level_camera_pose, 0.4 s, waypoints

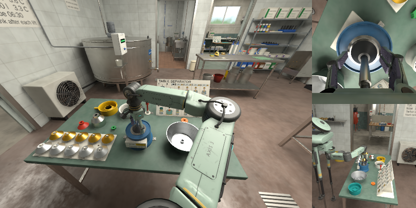R -108 479 432, 0 100 0, -59 0 81, 86. Base. Camera 587, 0 58 81, 100 0 0
R473620358500600500441500581086 B500500500

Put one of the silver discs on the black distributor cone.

R473609358
